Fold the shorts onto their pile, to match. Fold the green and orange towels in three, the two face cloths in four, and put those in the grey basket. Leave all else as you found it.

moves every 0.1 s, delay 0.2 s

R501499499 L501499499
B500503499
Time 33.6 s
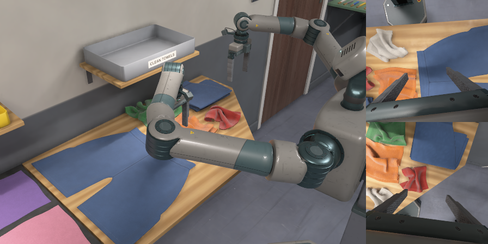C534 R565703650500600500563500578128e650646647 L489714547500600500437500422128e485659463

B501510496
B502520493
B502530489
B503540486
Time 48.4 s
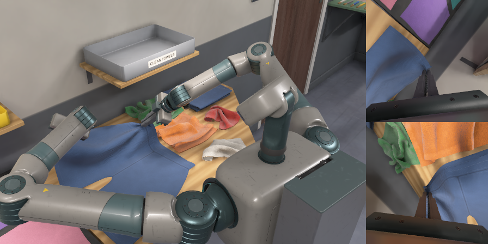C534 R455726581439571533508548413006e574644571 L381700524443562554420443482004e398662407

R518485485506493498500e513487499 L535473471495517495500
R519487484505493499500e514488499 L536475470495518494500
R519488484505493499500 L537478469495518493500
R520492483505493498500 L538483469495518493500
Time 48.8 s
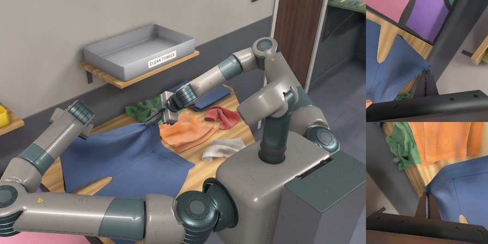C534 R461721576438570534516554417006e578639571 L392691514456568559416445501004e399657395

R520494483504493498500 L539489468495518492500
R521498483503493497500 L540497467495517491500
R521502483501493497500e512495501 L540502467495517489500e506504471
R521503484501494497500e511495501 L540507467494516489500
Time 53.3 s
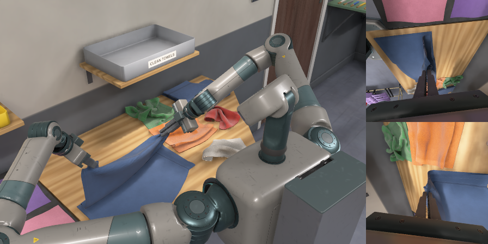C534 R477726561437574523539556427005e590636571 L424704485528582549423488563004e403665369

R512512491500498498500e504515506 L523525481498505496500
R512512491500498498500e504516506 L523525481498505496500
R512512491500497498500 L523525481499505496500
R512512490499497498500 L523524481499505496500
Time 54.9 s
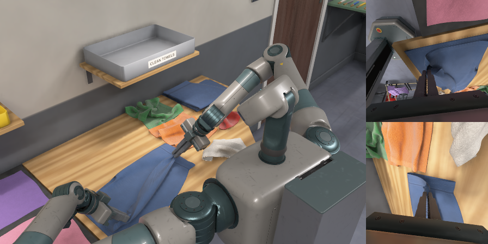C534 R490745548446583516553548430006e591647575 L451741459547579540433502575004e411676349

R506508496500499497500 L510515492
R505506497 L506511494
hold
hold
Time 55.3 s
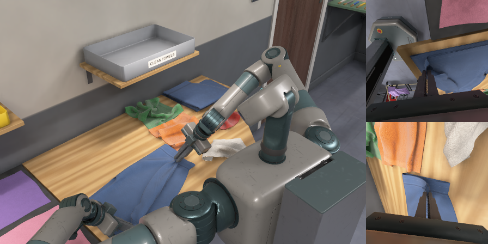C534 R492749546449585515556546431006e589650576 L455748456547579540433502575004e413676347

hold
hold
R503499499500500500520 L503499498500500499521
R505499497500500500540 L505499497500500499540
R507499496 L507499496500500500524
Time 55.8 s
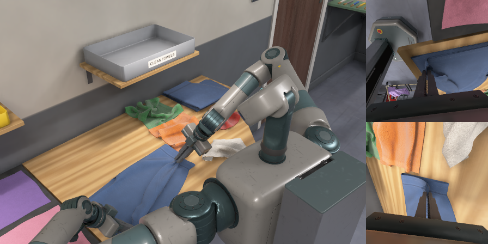C534 R493749546450585515556545431006e589651576 L455749455547579540433502575006e413677347

R507499495500500500515 L508499495500500500506
R507499495 L507499495
R506499495 L506499496500500500500
L505499497
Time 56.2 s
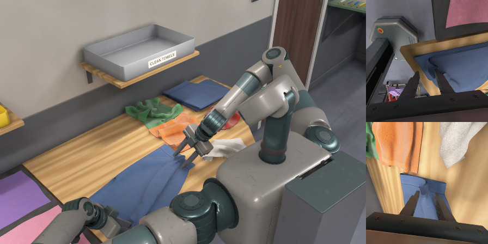C534 R494749545450585515556545431050e590651576 L457749454547579540433503575050e413677345

R503499498
hold
hold
hold
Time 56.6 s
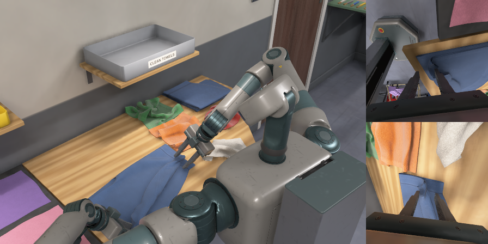C534 R495749544450585515556545431050e591651576 L458749453547579540433503575050e414676344

R501495500500504498506 L501495501499503502505
R500491500499508496517e486485494 L501490502498506504516
R497484500497513494500e479475490 L501484505497511506500
R495481500496516491511 L500481507496514508511
R492480500495519490500 L499481510495517509500
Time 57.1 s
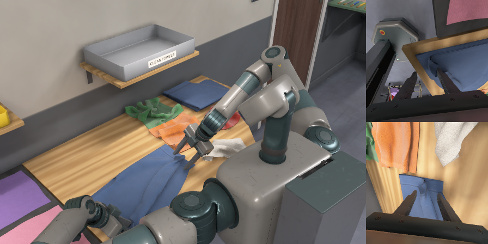C534 R495748544453587517554543428067e589650576 L458747453547580537436502577066e413676346

R492483500495520489506 L497483512495517510507e476492545
R491488500494521491500 L497488513496517511500
R492492501494521492505 L497492512496517512505
R492496501494522494500 L497495511497517513500
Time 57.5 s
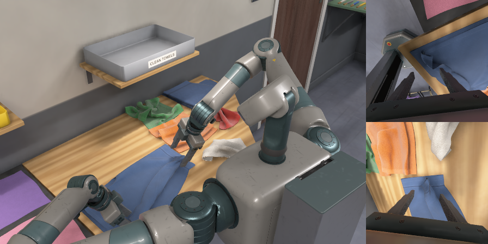C534 R493742544468592520541533415084e579640571 L457742457544587524452500588084e407676357

R491497501494522495505 L496496512497517513505
R490497502493522495500 L495497513498516514500
R489497502493522496506e481501492 L495498514498516514505e488489545
R489497503493522496500 L495498514498516514500
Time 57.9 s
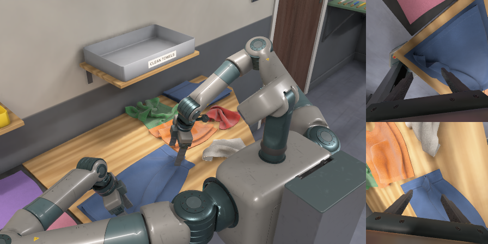C534 R489740544480596520519524405094e571638568 L456740461534593513471497596094e402673372

R488498502494522496505 L495497514497517513506
R488498503493522495500 L494497514497517513500
R489499502493522495505 L494498514497517513505
R490499502493522495500 L494499513498516513500
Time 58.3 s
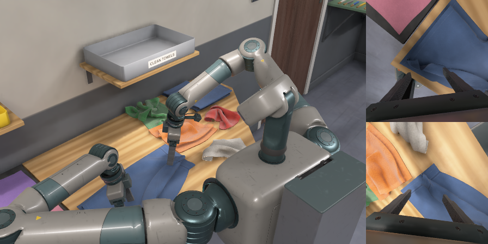C534 R485740546489598516495515401105e564638566 L454740466521598505490497599105e399669386

R491499501494522496500 L494499512498516512500
R490500501495522498500 L493501513498516507500
R489503500495522499504 L492503515499516502504
R488508501495523500500 L491508516499516497500
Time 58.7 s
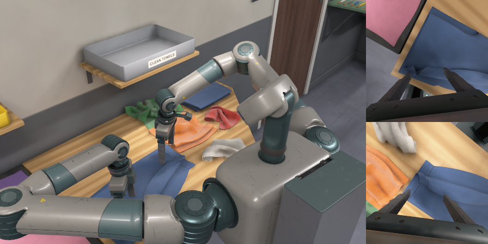C534 R481739546498600509469508405110e559641564 L451740470507600500510499599110e398666400

R489511501495523500500 L492511515499516495500
R491513501496523501500e490511498 L493513512499517494500
R494515500497522501500e491510498 L496514509499516495500
R498520500498515501500 L498519505499511497500
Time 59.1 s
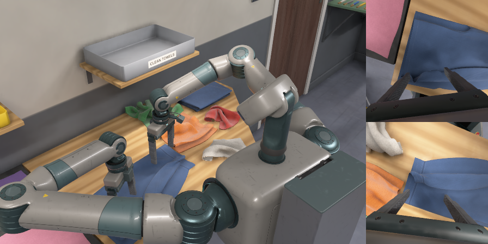C534 R477742547500600503445503416114e555644563 L448743476509600497529500596114e398668405

R500524500499508501503 L500523502e500509507
R501523500 L501522501
R502518499 L502517499
R508509495500498500500 L507509496500500499500
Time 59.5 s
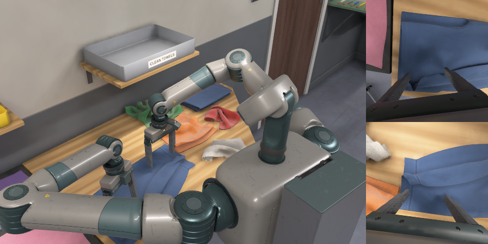C534 R475750547500600500432500427117e552648563 L447749478513599494541500591114e398671408

R515504491500496500500 L513503491
R520500487500495500500 L517500487500500498500
R522499486500495500500 L519498486500500498500
R522499485500495500500 L519499486499500498500
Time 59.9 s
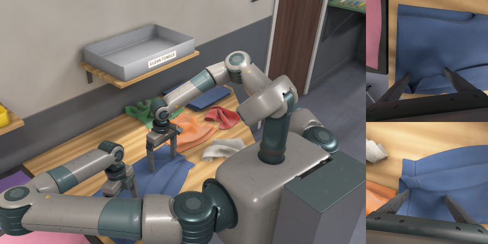C534 R478753545500600500433500425117e553650564 L449753476513599494541500591114e398673408

R521499485500495500500 L519499486499500498500
R522500485499495500500 L519499487499500498500
R521499487499495500500e508495503 L517499487499500498500
R515499490 L513499491
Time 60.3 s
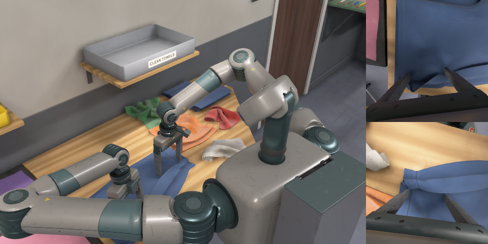C534 R485753540500600501438500422117e556648565 L455753471516599493541500591114e398674406

R508499495500498500497
hold
hold
hold
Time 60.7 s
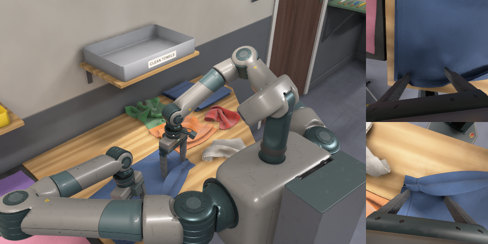C534 R489753537500600500441500419114e559646566 L459753468517598493541500591114e398674406

hold
hold
R501499499500500500503
R501499499500500500503
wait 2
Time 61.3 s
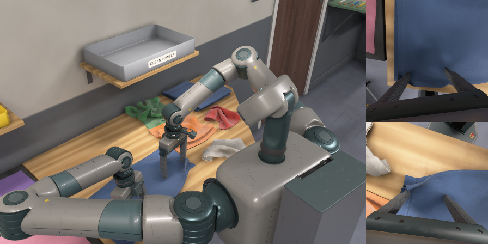C534 R489753537500600500441500419117e559646566 L459753468517598492541500591114e398674406

R506499497500501500500 L504499496500501499500
R510500494 L508499493499501498500
R517500490 L513499487498502496500
R521500487500501500500 L516499484498502495500
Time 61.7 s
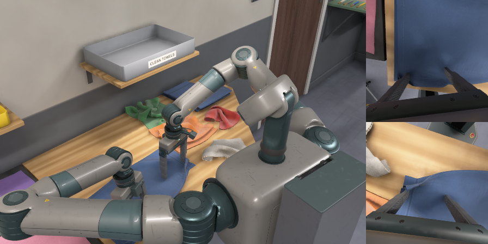C534 R490753536500600500441500419117e558646566 L459753468518598492541500591114e398674406

R524500485500502500500 L517499481497503494500
R525500483500502500497 L517499480497503494500
R525499483499502500500 L515499482497503494500
R523497483499502500500 L513497484497502494497
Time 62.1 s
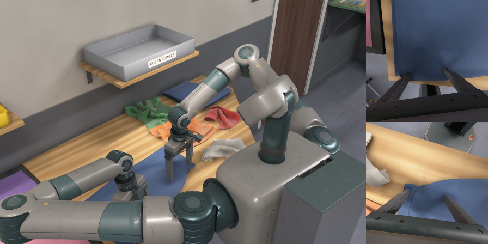C534 R496753532500600501440501420116e561644567 L464753462523597489544500590114e398675403

R517489486499502500497 L510490490498502496500
R511481490500502500490e505484497 L506482496499503498492e500490502
R505474492500502500500 L504476502500504501500e499484507
R502473492500502500496 L502474506501505502495
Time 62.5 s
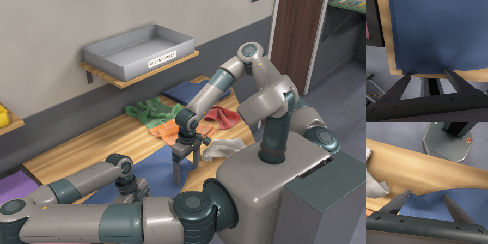C534 R502752526500600500438500422104e564642567 L468751457529595485546500589105e398676400

R499476490500502500500 L499477512502505504500
R497479489500502500496 L496480517502505504496
R495482488 L493483522503505505500
R495485488500501500496 L492484523503504504496
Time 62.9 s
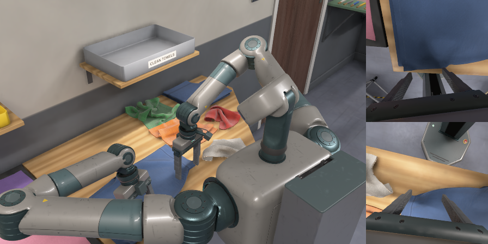C534 R503743524500600500436500423096e565636565 L468743460525596485551500586096e398671403

R495486488500501500500 L492485523502504504500
R495487488500501500500 L491486523502503504500
R496489490 L493489520502503503500
R497491492 L494491516502502503500
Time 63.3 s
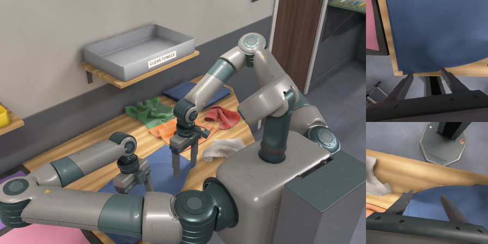C534 R500738520500600501435500424092e563632563 L465738467520597487555500583092e398668410

R498494495500501500500
R499497498500501500497 L499497504500501501497
R501499499 L501499501500500500497
hold
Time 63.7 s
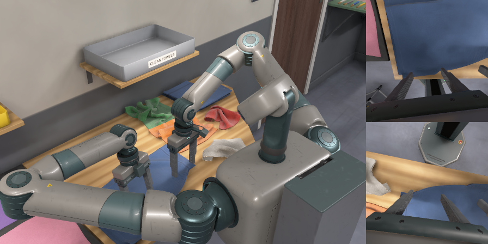C534 R499736517500600500434500425092e561630561 L463736473517598488557500582092e399665414

hold
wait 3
L494499505501501501500
R501499499500500500497 L487499512501502502497e500498503
R500499497 L476499521502502503500e502495507
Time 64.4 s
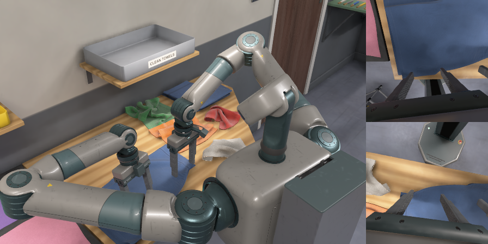C534 R499736517500600500434500425089e561630561 L463736473517598488557500582089e399665414

R499499495500500500497 L470499529502503504500
R498499493500501500500 L466499535503504505497
R496499491500501500497 L466498538504504505494
R494499488 L467499539504504506500
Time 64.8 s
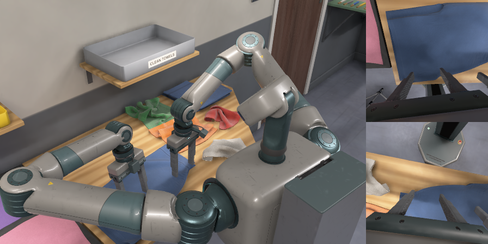C534 R499736516500600500434500425083e560630561 L456736479515598490559500581086e399664416

R492500485500501501497 L469499541504505506497
R489501479 L473501543504504506500e505498528
R485503475500501501496 L477503545504504505496
R480506468e466503480 L482506547504503505500
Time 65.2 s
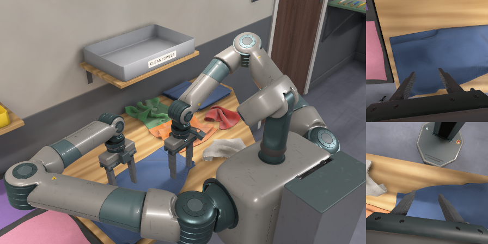C534 R496736513500600500433501426077e557630559 L445736492509599493563500577077e400664422

R477510464500501500497e462506476 L486509548504503504497
R474514462e459510474 L493513546504503504500
R474518462e459515473 L499517542504503504500
R475523464e460520475 L505524536
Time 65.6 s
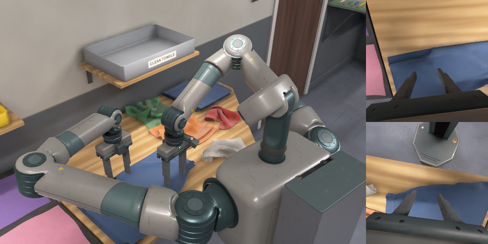C534 R489738503500600501432500426070e546630552 L438738508504600497567500575070e403664433

R478529468e464523477 L508529529
R485530477e472524484 L507531520
R492529487e482522492 L504528511
R497522495e490517497 L503523504
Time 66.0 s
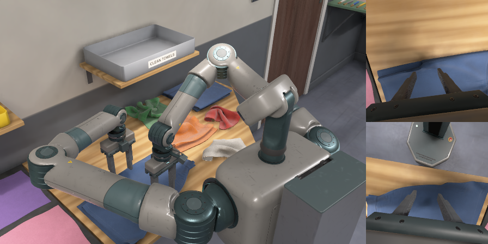C534 R480745491500600501432501427070e532636544 L439745521501600499569500573070e406668444

R500517499e495513501 L502516501
R501509500e498509502 L502509499
Re499504501
hold
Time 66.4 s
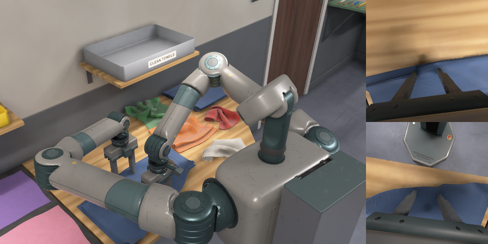C534 R478754488500600501432501427070e526642541 L439754524500600500569500573070e408673447

hold
hold
R501501500499500500490 L501501500500500500490
R501501500499501500490 L501501500500500500490
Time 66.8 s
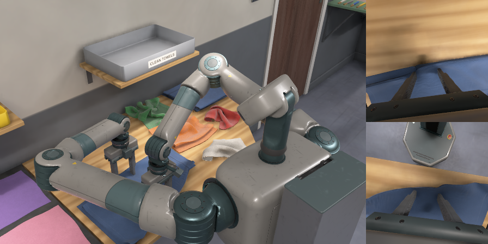C534 R478755488500600501432500427070e526642541 L440755524500600500569500573070e407673447

hold
R502501500500500500500
hold
R502501500500500500493 L501501499500500500493
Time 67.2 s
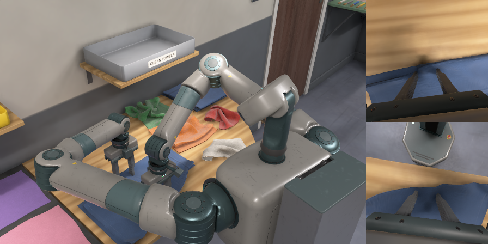C534 R478755488500600500431500427060e526642541 L440755524500600500569499573060e407674446

hold
hold
hold
R501501500500500500490 L501501499499499501490
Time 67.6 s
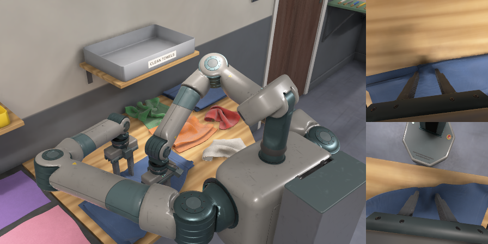C534 R478755488500600500431500427054e526642541 L440755524500600501569499573053e407674446

R501501500500500500490 L501501499499499501490
hold
L500501500500500500500
R501501500500500500493 L500501500500500500493
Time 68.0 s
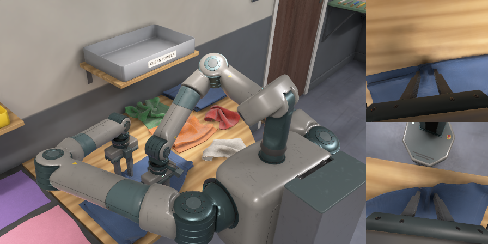C534 R478755488500600500431500427044e526642541 L440755524500600500568500573044e408673447

hold
L501501499500500500500
hold
R502501500500500500490 L501501499500500500490
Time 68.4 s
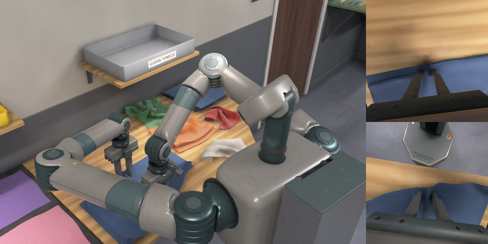C534 R477755488500600500431500427037e526642541 L440755524500600500568500573037e408673447

R502501500500500500490 L501501499500500500490
R502501500500500500493 L501501499500500500493
hold
hold
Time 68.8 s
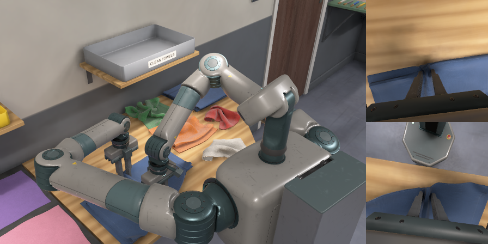C534 R477755488500600500431500427028e526642541 L440755524500600501568500573022e407674447

hold
R502501500500500500490 L501501500499500500490
R501501500500500500490
R501501500500500500493 L500502500500500500493
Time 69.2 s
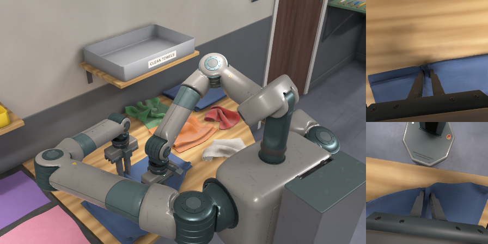C534 R478755488500600500431500427013e526642541 L440754524500600501568499573014e407674446

R501501500500500500493 L500502500500500500493
R502501500500500500495 L500503499
R502501500500500500495
hold
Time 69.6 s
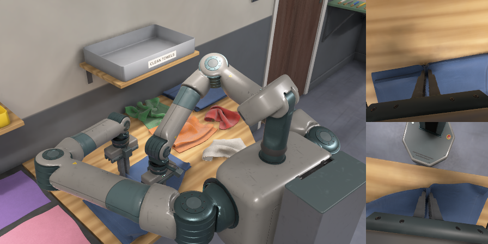C534 R477755488500600500431500427009e526642541 L440754524500600500569500573009e408673447

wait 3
R502492500 L500494499
R502482499 L501484499
R501467499 L502468500
R502456498 L503455499
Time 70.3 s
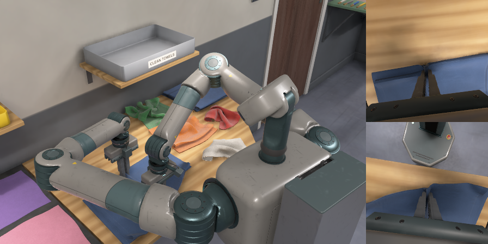C534 R478754488500600500431500427008e527642541 L440753524501600500569500573009e407673447

R502448499 L503447500e501472498
R502446499 L502445499e502471499
R501446499 L502446500e503470499
R501447499 L501447500
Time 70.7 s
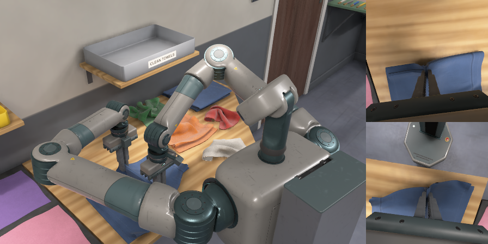C534 R478739488500600500431500427008e530634541 L440739524500600500568500573008e407667446

R502447499 L501447500
R502447500500499500500 L501446499
R502446501500497500500 L501446498500497500500
R503447502500494500500 L499446497500494500500e506473499
